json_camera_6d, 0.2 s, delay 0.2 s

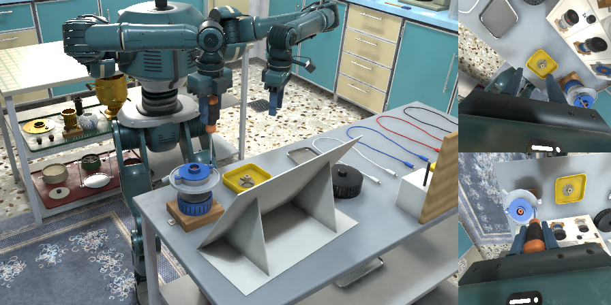R -49 -93 1177, -3 86 51, 73 -33 60, 29. L 135 -130 1329, -3 86 51, -38 46 -80, 47. Base. Camera 822, 2 -86 -51
{"right": {"position": [-0.049, -0.093, 1.177], "rotation": [-0.683, -0.387, 0.620, 0.730, -0.329, 0.598], "gripper": 0.029}, "left": {"position": [0.135, -0.130, 1.329], "rotation": [0.926, 0.218, -0.309, -0.377, 0.462, -0.803], "gripper": 0.047}, "base": [0.000, 0.000, 0.000]}

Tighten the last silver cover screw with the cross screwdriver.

{"right": {"position": [-0.045, -0.089, 1.179], "rotation": [0.214, -0.497, 0.841, 0.976, 0.134, -0.169], "gripper": 0.000}, "left": {"position": [0.135, -0.130, 1.329], "rotation": [0.926, 0.219, -0.308, -0.377, 0.462, -0.803], "gripper": 0.047}, "base": [0.000, 0.000, 0.000]}
